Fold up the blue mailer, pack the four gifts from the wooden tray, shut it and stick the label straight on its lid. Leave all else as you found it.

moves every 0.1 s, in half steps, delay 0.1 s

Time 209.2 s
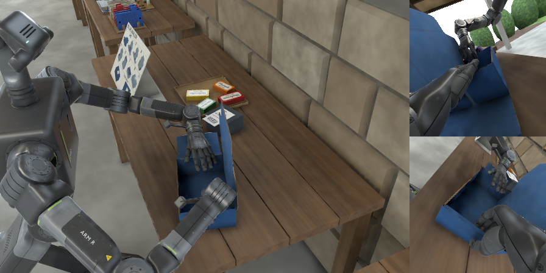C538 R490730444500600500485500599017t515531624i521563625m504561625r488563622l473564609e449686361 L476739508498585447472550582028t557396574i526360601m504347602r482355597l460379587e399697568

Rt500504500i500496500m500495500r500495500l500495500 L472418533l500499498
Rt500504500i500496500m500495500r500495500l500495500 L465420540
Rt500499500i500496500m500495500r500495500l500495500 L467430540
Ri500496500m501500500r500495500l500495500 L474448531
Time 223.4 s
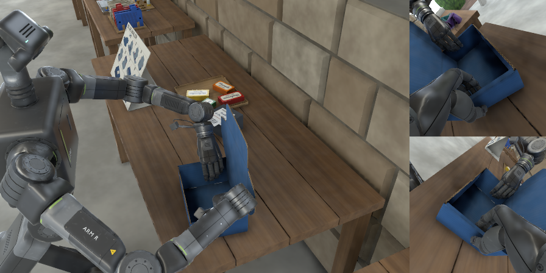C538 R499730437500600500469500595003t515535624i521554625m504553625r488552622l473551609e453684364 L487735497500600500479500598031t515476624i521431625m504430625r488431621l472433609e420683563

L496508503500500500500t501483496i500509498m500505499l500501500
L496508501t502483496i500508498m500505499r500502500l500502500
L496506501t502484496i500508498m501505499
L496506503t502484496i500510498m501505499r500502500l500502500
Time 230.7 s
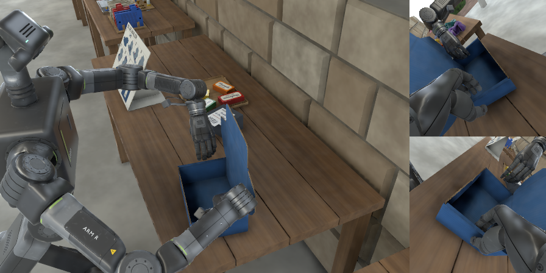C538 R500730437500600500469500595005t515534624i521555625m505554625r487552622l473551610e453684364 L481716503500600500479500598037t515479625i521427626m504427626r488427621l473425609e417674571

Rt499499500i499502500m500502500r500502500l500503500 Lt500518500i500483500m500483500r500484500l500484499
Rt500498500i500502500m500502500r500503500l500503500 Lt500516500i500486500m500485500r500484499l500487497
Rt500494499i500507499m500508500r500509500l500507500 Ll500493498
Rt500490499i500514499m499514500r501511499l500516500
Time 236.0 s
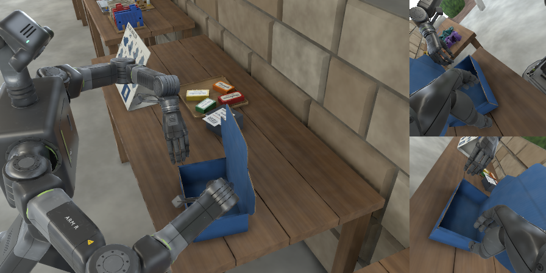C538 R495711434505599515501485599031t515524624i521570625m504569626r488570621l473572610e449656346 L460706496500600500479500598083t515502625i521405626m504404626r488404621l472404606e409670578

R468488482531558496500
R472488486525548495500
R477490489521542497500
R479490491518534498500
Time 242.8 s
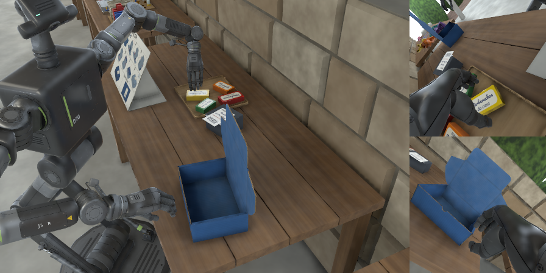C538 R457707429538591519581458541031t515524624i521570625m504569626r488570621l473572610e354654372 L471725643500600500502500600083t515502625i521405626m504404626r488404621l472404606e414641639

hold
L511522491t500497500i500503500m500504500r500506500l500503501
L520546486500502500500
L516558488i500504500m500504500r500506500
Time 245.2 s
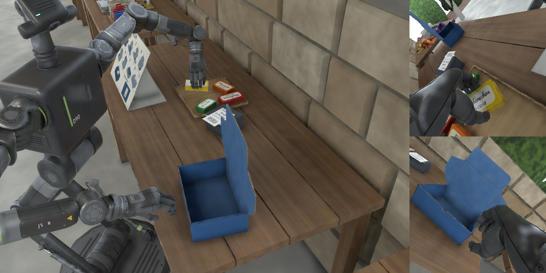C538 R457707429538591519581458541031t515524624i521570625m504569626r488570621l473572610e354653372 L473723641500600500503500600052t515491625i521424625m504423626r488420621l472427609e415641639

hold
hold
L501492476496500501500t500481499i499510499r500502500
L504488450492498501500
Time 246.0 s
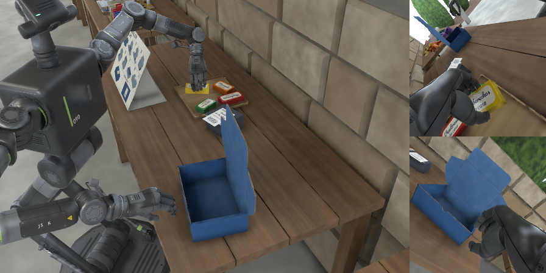C538 R457707429538591519581458541031t515524624i521570625m504569626r488570621l473572610e354654372 L474720626501600492500508600052t515491625i521424626m504424625r488423621l472429609e412639639

L509474370478492499500
L509472372478490499500
L509474370480490497500
L509476370482492498500
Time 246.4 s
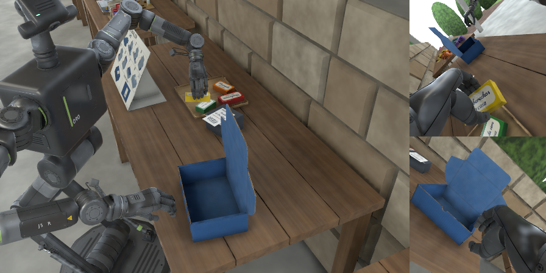C538 R457707429538591519581458541031t515524624i521570625m504569626r488570621l473572610e354654372 L476715600502597477494523597052t515491625i521424626m504424625r488424621l472429609e411638640

L509480370486494498500
L509482368490494501500
L509486368496494501500
L508490364500494500500
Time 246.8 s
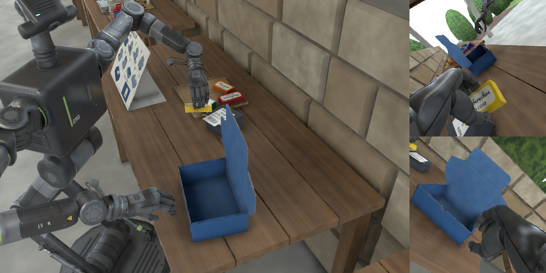C538 R457707429538591519581458541031t515524624i521570625m504569626r488570621l473572610e354654372 L477712573504595468489532594052t515491625i521424626m504424625r488424621l472429609e414640639

L507496366506494501500
L506498364510496501500
L508500364514496502500
L508500364514496502500e598562444
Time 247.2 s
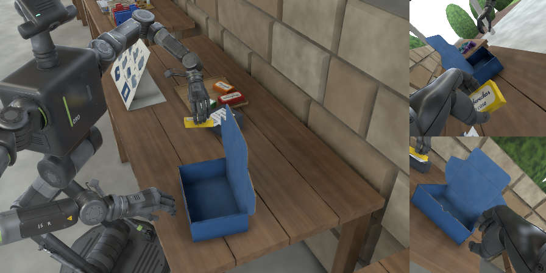C538 R457707429538591519581458541031t515524624i521570625m504569626r488570621l473572610e354654372 L478711545503596472486528595052t515491625i521424626m504424625r488424621l472429609e426649635

L508500364514496502500
L508498364514496502500
L507500366516496502500
L507502368516496502500
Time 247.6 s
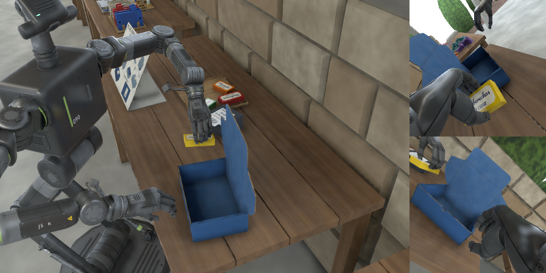C538 R457707429538591519581458541031t515524624i521570625m504569626r488570621l473572610e354654372 L479711517502598482484518597052t515491625i521424626m504424625r488424621l472429609e447662621

L507500368514496502500
L509498366512496502500e579518361
L515496367512496500500t499481498e567506357
L521494370510496499500e551498355
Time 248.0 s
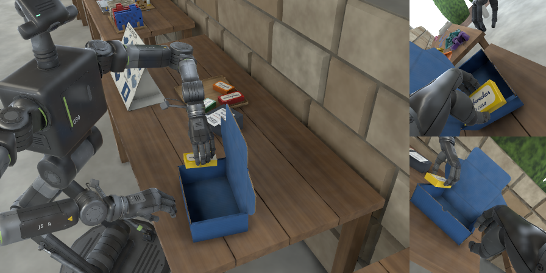C538 R457707428538591519581458541031t515524624i521570625m504569626r488570621l473572610e354654372 L481712490500600493481507598052t515491625i521424626m504424625r488424621l472429609e465668595

L533492373508498501500
L541496384504498501500
L537526414502498500500
L530556441
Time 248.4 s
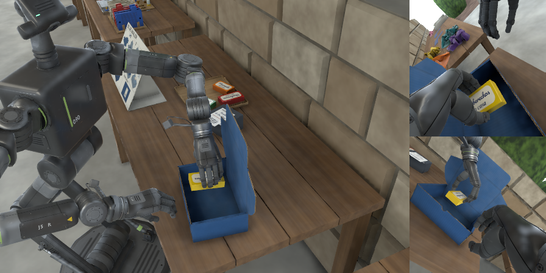C538 R457707428538591519581458541031t515524624i521570625m504569626r488570621l473572610e354653372 L487712464500600500479500598052t515491625i521424626m504424625r488424621l472429609e473668566

L515578476
L505586495
L499580504
L499568504e491528495
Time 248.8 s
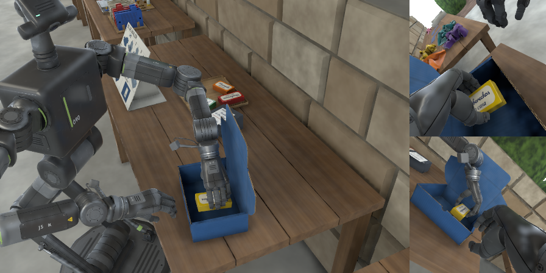C538 R457707428538591519581458541031t515524624i521570625m504569626r488570621l473572610e354653372 L491726456500600500479500598052t514491625i521424626m504424625r488424621l472429609e471674556

L499548504
L499534504
L499514504
hold
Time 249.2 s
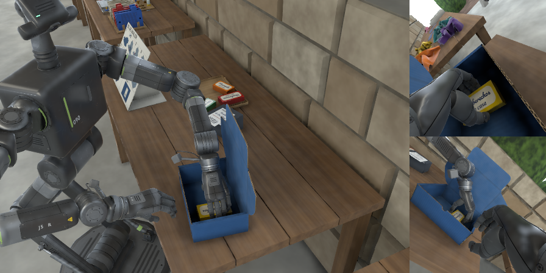C538 R457707428538591519581458541031t515524624i521570625m504569626r488570621l473572610e354654372 L491737456500600499479500598052t514492625i521424626m504424625r488424621l472429609e470679555

L499504504502500500500
hold
hold
Lt500490500i500505500m500503500r500501500
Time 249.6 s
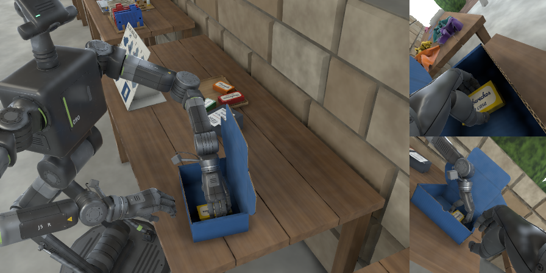C538 R457707428538591519581458541031t515524624i521570625m504569626r488570621l473572610e354654372 L491737455500600500479500598052t514492625i520425626m504425625r488424621l472429609e470679555

Lt500499500i500500501m500500501r500500501
Lt500501500i500499500m500499500r500499500l500499500
Lt500501500i500498500m500498500r500498500l500498500
Lt500502500i500498499m500498499r500497499l500497500
Lt500502500i500498500m500497500r500497500l500496500
Lt500507500i500488500m500489500r500489500l500487500
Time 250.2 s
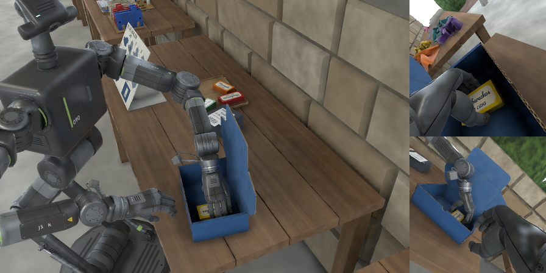C538 R457707428538591519581458541031t515524624i521570625m504569626r488570621l473572610e354654372 L491738456500600500479500598057t515494625i521422626m504422625r488422621l472427609e470679555

Lt500511499i500484499m500484500r500484500l500479497
Lt500507500i500487499l500482497
Lt500502500
Lt500498500
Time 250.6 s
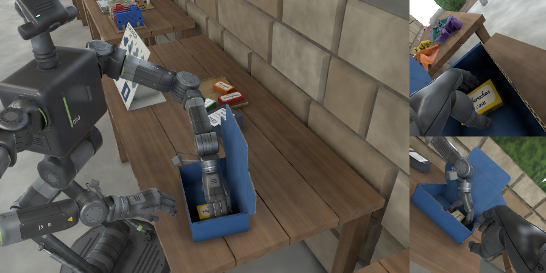C538 R457707428538591519581458541031t515524624i521570625m504569626r488570621l473572610e354654372 L491738456500600500479500598082t514504624i521407625m503407625r488406622l472407607e470679555

hold
L498494502
L498488502
L500474502
L500456502
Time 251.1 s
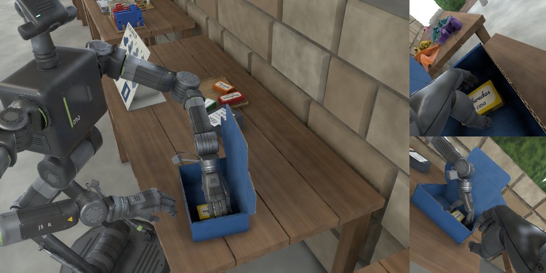C538 R457707428538591519581458541031t515524624i521570625m504569626r488570621l473572610e354654372 L491737456500600500479500598081t515502624i521405625m503405625r488405621l472404607e470679555

L499432504
L499404504500498500500
L494398528498486500500
L484416564496466497500
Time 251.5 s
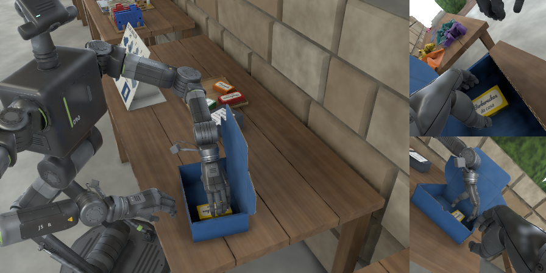C538 R457707428538591519581458541031t515524624i521570625m504569626r488570621l473572610e354654372 L491724456500600500478500598081t515502624i521405625m503405625r488405621l472404607e472674557

L476446604497446496500
L470474625495434495500e484500611
L469494633495430495500e474510608
L469500633495430495500e467514597
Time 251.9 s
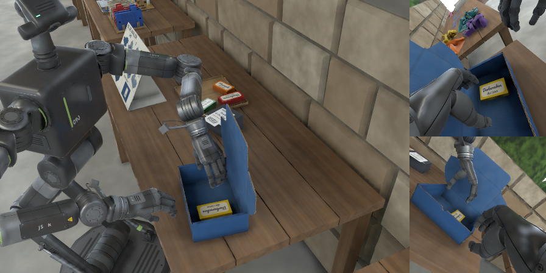C538 R457707428538591519581458541031t515524624i521570625m504569626r488570621l473572610e354654372 L487712474503600498447504585081t514502624i521405625m504405625r488405621l472404607e472670575

L473500632494432497500e462512588
L479500632496436497500e458506587
L486502635498442500500e454498587
L494504636500448500500e448488590
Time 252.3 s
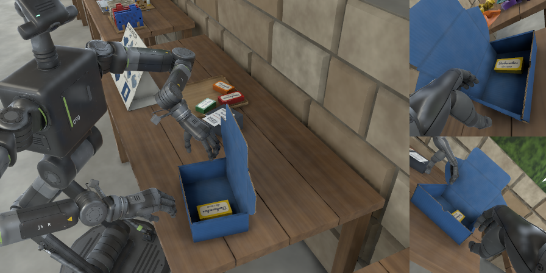C538 R457707428538591519581458541031t515524624i521570625m504569626r488570621l473572610e354654372 L482711501508600495414509550081t514502624i521405625m504405625r488405621l472404607e464672595

L502504635500454500500e441476595
L510502636500460502500
L515504635499466504500
L519502636501470504500
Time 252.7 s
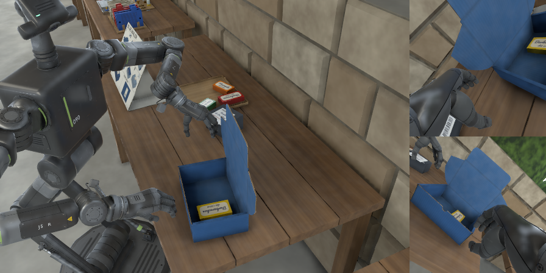C538 R457707429538591519581458541031t515524624i521570625m504569626r488570621l473572610e354654372 L483712529510599497402510519081t515502624i521405625m504405625r488405621l472404607e452667615

L521502634501472504500
L521502634499472504500
L521502632500470502500
L521500632500470502500
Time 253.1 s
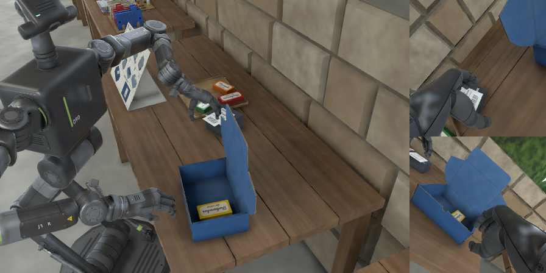C538 R457707429538591519581458541031t515524624i521570625m504569626r488570621l473572610e354654372 L487713556507600498400507498081t514502624i521405625m504405625r488405621l472404607e433655631

L521500630499472504500
L521500630499472504500
L521502632502470502500
L521502634502470502500e450470510
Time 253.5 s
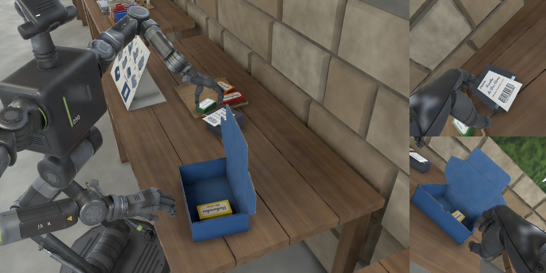C538 R457707429538591519581458541031t515524624i521570625m504569626r488570621l473572610e354654372 L491713584505600499403505477081t514502624i521405625m504405625r488405621l472404607e417642638

L521500630499472504500
L523500632500470502500
L521502632500470502500
L521502632501472504500
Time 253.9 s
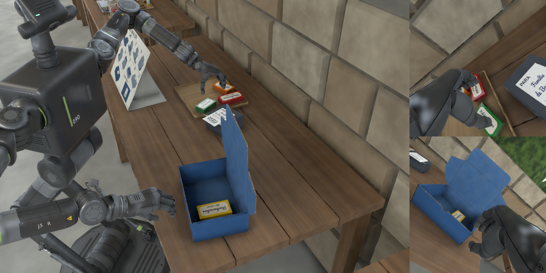C538 R457707429538591519581458541031t515524624i521570625m504569626r488570621l473572610e354653372 L495713611503600500410503457081t514502624i521405625m504405625r488405621l472404607e409637640

L521500632501472504500
L521500630500470502500
L520508622500472502500
L518524607502476502500
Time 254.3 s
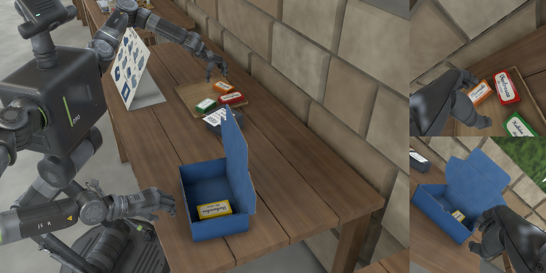C538 R457707429538591519581458541031t515524624i521570625m504569626r488570621l473572610e354653372 L500714639501600499420500439081t514502624i521405625m504405625r488405621l472404607e408635640

L514540578502482502500
L507548535
L501540506
L501520496
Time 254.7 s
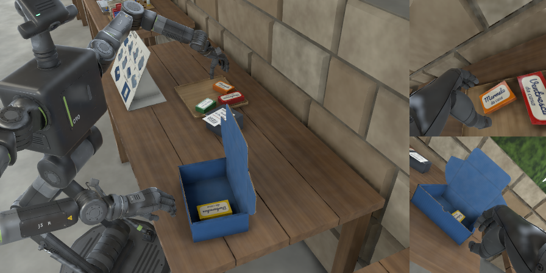C538 R457707429538591519581458541031t515524624i521570625m504569626r488570621l473572610e354653372 L502721656499600499429499430081t514502624i521405625m504405625r488405621l472404607e413639639

hold
hold
hold
L510522499t501494500i500506500m500505500r500506500l500504502
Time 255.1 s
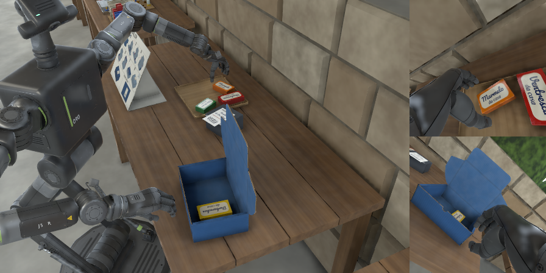C538 R457707429538591519581458541031t515524624i521570625m504569626r488570621l473572610e354653372 L502724656500600500429500430081t514502624i521405625m504405625r488405621l472404607e414640639

L518544500
L514556500t500495500i500506500m500505500r500506500l500504502
L506550499t500495500i500506500m500505500r500506500l500504501
L500538498t500495500i500506500m500505500r500506500l500505501
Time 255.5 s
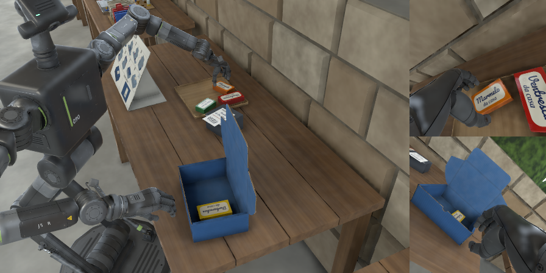C538 R457707429538591519581458541031t515524624i521570625m504569626r488570621l473572610e354653372 L505732656500600500429499430071t515496624i521411625m504410625r488411621l472408608e418644638

L498522498t500495500i500506500m500505500r500505500l500504500
L500510500502500498500t500495500i500505500m500505500r500505500l500501499
L500502498t500495500i500505500m500505500r500505500l499498499
Lt500495500i500505500m500505500r500505500l499497498
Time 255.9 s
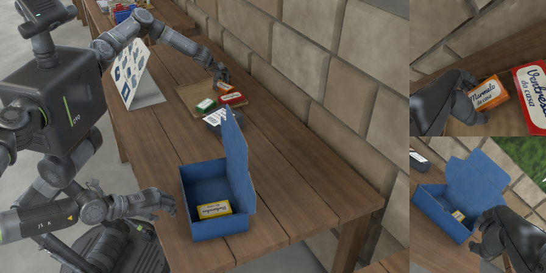C538 R457707429538591519581458541031t515524624i521570625m504569626r488570621l473572610e354653372 L505738656500600500429500430058t515491624i521418625m504416625r488417621l473417611e421646637

Lt500495500i501500500m500505500r500505500l499496498
Lt500501500m500505500r500499500l499496498
Lt500497500i500502500m501500500r499500500l499492498
Lt500489500i500506500m500501500r500501500
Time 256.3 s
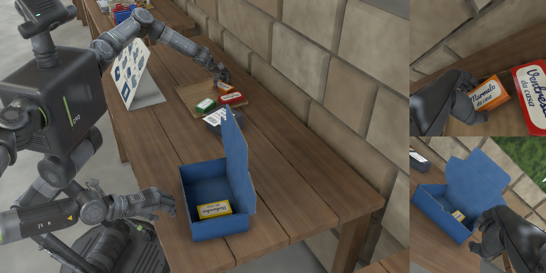C538 R457707429538591519581458541031t515524624i521570625m504569626r488570621l473572610e354653372 L505738656500600500429500430054t515489624i521420625m504421625r488421621l474417611e421646637

Lt500482498i500509499m500503499
L500494498t501481498i500509499m500504499r500502500
L500488498t501482497i499510499m500506499r500503500
L502470498i499511499
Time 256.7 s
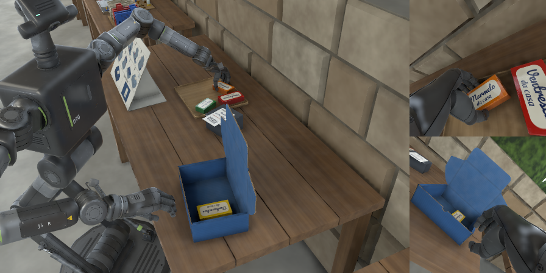C538 R457707429538591519581458541031t515524624i521570625m504569626r488570621l473572610e354653372 L505738656500600500429500430050t515486625i521421625m504421625r487421622l472410609e421646637

L500452500m500506499
L500432498r500503500
L500422498
L500444498
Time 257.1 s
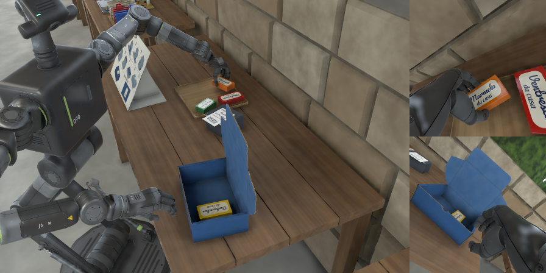C538 R457707429538591519581458541031t515524624i521570625m504569626r488570621l473572610e354653372 L505729656500600501429501430050t516486624i521422626m503421625r487422622l472410609e418643638

L500476498
Lt499482497
L500498498
hold
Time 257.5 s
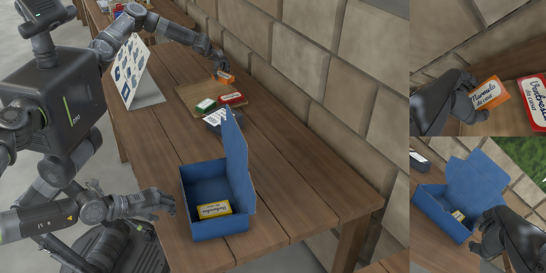C538 R457707429538591519581458541031t515524624i521570625m504569626r488570621l473572610e354653372 L505723656500600500429501430050t516486624i521422626m503422625r487422622l472410609e415641639

hold
hold
L498496500
hold
hold
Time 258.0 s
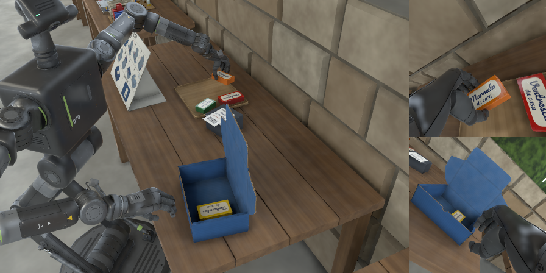C538 R457707429538591519581458541031t515524624i521570625m504569626r488570621l473572610e354653372 L505723656500600500429500430050t515486624i521422626m503422625r487422622l472410609e415641639

hold
L498488471503502496500
L495482443505504495500e483496504
L493472412507508491500
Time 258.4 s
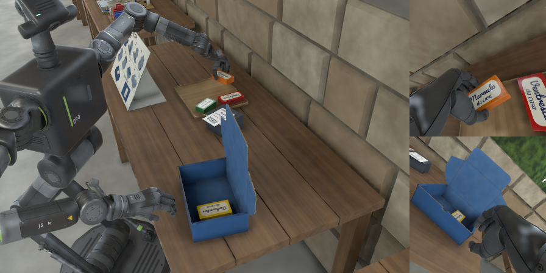C538 R457707429538591519581458541031t515524624i521570625m504569626r488570621l473572610e354653372 L504722655501600501428501430050t515486624i521422626m503422625r487422622l472410609e415640639

L492466390510510487500
L488466373512516487500
L487468365509526489500
L482470360509538493500
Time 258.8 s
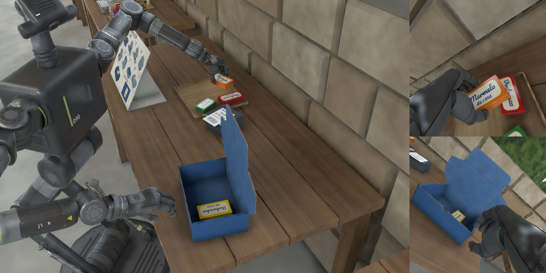C538 R457707429538591519581458541031t515524624i521570625m504569626r488570621l473572610e354653372 L503717634509599508424512436050t515486624i521422626m503422625r487422622l472410609e411639640

L475476364507548495500
L471482363504562499500
L469484369502570502500
L467486367501576506500
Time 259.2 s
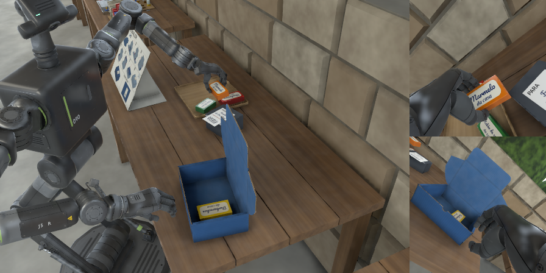C538 R457707429538591519581458541031t515524624i521570625m504569626r488570621l473572610e354653372 L498712606516598509408518466050t515486624i521422626m503422625r487422622l472410609e411638640

L467490367501580506500
L467490367501582506500
L467490367501580506500
L469488367501580506500
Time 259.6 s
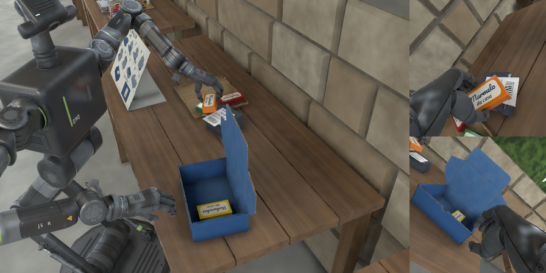C538 R457707429538591519581458541031t515524624i521570625m504569626r488570621l473572610e354653372 L491710578515599501403515520050t515486624i521422626m503422625r487422622l472410609e412637639

L469490367501580506500
L469488365501582506500
L469490365501580506500
L471488365501578506500e600578446
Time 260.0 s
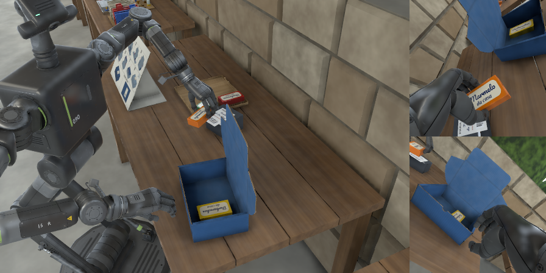C538 R457707429538591519581458541031t515524624i521570625m504569626r488570621l473572610e354653372 L483708551510599496429510570050t515486624i521422626m503422625r487422622l472410609e423647636

L475490366501572506500e611572426
L484492361501562504500e617568404
L496498362503548504500e611564389
L512502362503530504500e603552374
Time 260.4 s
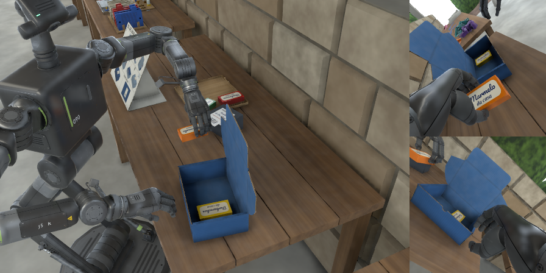C538 R457707429538591519581458541031t515524624i521570625m504569626r488570621l473572610e354654372 L478706522503600494472506596050t515486624i521422626m503422625r487422622l472410609e446662622

L524506362504514503500e590540367
L535512367504498501500e574528366
L543518374504490501500
L539538400504486501500
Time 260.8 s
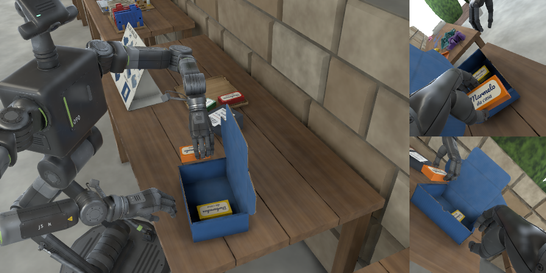C538 R457707428538591519581458541031t515524624i521570625m504569626r488570621l473572610e354654372 L482708494500600498485502599050t515486624i521422626m503422625r487422622l472410609e464671595

L528564427502488500500
L517584464500492498500
L506592489
L501582504t499482497i501510498
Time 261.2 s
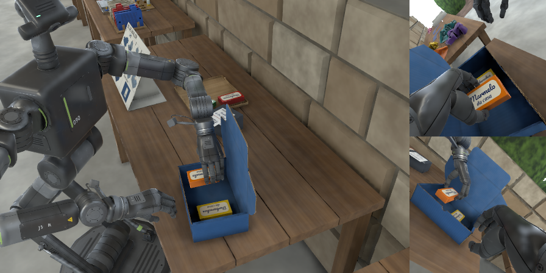C538 R457707428538591519581458541031t515524624i521570625m504569626r488570621l473572610e354654372 L488720478500600501479499598050t515486624i521422626m503422625r487422622l472410609e468678578

L499572506
L501552504
L500536502
L500514502
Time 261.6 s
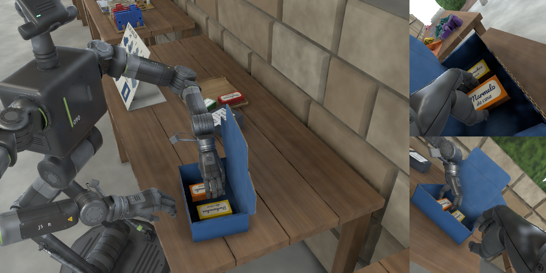C538 R457707428538591519581458541031t515524624i521570625m504569626r488570621l473572610e354654372 L488736478500600500478500598050t515486624i522422625m504422625r487422622l472410609e465685577

L498502502
hold
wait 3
L499496506
hold
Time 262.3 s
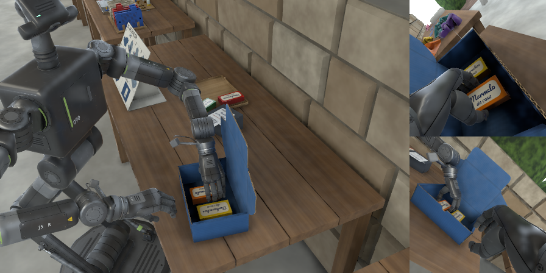C538 R457707428538591519581458541031t515524624i521570625m504569626r488570621l473572610e354654372 L488738478500600500478500598050t515487624i522422625m504422625r487421622l472410609e465686577

hold
hold
L500498502t500486498i500507499m500504499
Lt500495500i500502500m500501500r500501500
Lt500501500i500499500m500499500r500499500
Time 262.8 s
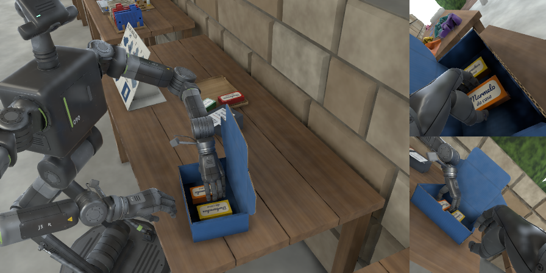C538 R457707428538591519581458541031t515524624i521570625m504569626r488570621l473572610e354654372 L488738478500600500478500598050t515487624i522422625m504422625r487421622l472410609e465686577

Lt500501500i500499500m500499500r500498500l500499499
Lt500501500i500498500m500498500r500498500l500498499
Lt500501500i500498500m500497500r500497500l500496499
Lt500504500i500494500m500494500r500493500l499493497
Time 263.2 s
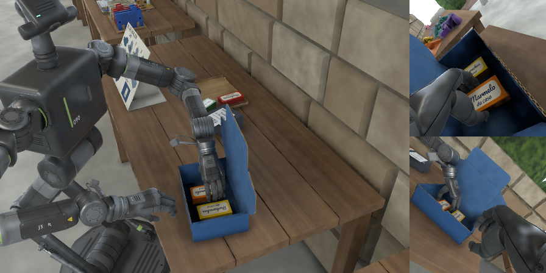C538 R457707428538591519581458541031t515524624i521570625m504569626r488570621l473572610e354654372 L488738478500600500478500598054t515489624i522420625m504420625r487420622l473411609e465686577

Lt500510500i500489500m500489500r500489500l499490496
Lt500512500i499487500m500487500r500487500l500490495
Ll500494497
Lt500504500m501493500l500499499
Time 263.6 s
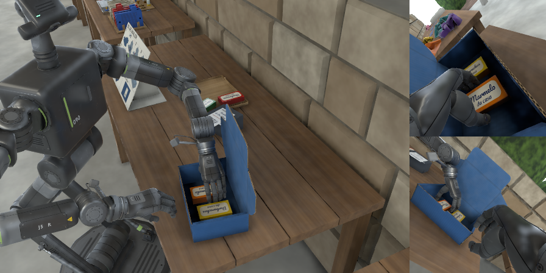C538 R457707428538591519581458541031t515524624i521570625m504569626r488570621l473572610e354654372 L488738478500600500478500598074t515498625i522409626m503410626r487408622l472400605e465686577

hold
Lm501497499l499500500
L498494502l499500500
L498484502l500501500
